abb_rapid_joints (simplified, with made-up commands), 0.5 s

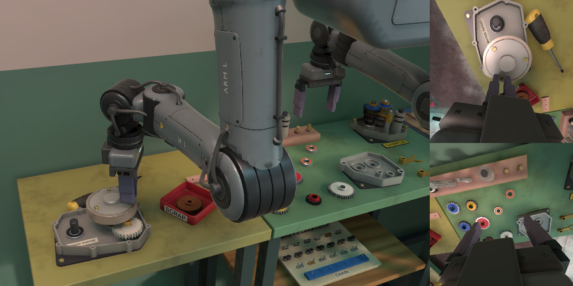R joints 0 -2 -1 101 -9 -101 10, 429 -221 156, 0 0 -100, 0 -100 0, 94. L joints -19 -1 4 110 41 -90 17, 297 319 102, 0 0 -100, 89 -46 1, 14. Torso joints 647. Base. Camera -480 511 682, 78 -38 -50, -41 -91 5
T_ROB_R: MoveAbsJ [-0.4,-1.7,-0.5,100.8,-9.4,-100.5,9.8], v10, fine, tool0;
T_ROB_R: g_MoveTo 94.0;
T_ROB_L: MoveAbsJ [-19.0,-1.4,4.3,109.6,41.4,-90.4,16.9], v10, fine, tool0;
T_ROB_L: g_MoveTo 13.7;
Set_torso [646.5];
Set_base [0.0,0.0,0.0];

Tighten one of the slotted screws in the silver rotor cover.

T_ROB_R: MoveAbsJ [-0.5,-1.7,-0.5,100.7,-9.4,-100.3,9.8], v10, fine, tool0;
T_ROB_L: MoveAbsJ [-15.3,2.9,-2.4,106.2,68.1,-92.3,58.2], v60, fine, tool0;
Set_torso [647.7];
Set_base [0.0,0.2,0.0];
